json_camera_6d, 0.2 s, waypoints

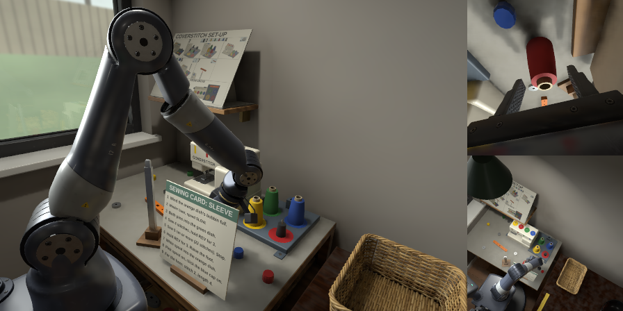R -60 199 729, -40 76 51, -52 27 -81, 72. Base. Camera 520, 4 -94 -33
{"arm": {"position": [-0.060, 0.199, 0.729], "rotation": [0.752, 0.592, -0.290, -0.524, 0.270, -0.807], "gripper": 0.072}, "base": [0.000, 0.000, 0.000]}

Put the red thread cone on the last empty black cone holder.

{"arm": {"position": [-0.063, 0.224, 0.743], "rotation": [0.752, 0.591, -0.291, -0.525, 0.270, -0.807], "gripper": 0.072}, "base": [0.000, 0.000, 0.000]}
